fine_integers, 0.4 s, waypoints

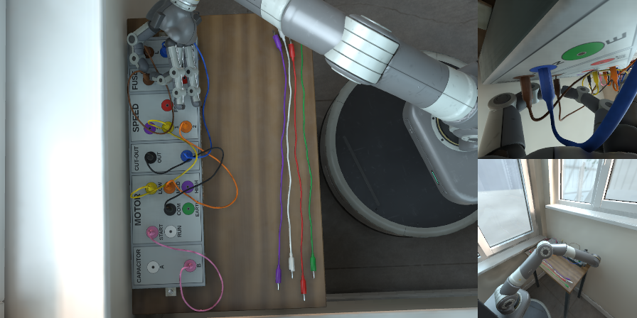R 664 -388 65, 74 46 -49, -40 89 22, 11, tips 0 -19 158, 30 122 160, 0 16 159, -30 120 161. Base. Camera 614 12 1373, -4 -11 -99, -90 43 -1
66410,-38844,6509,-3087,21035,4890,1150,0,-1851,15783,3034,12168,15972,0,1629,15928,-3034,11976,16083,0,0,0

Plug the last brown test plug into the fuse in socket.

66485,-38718,6756,-3053,21649,4555,1250,0,-1874,15762,3034,12553,15638,0,1652,16026,-3034,12427,15700,1,1,0
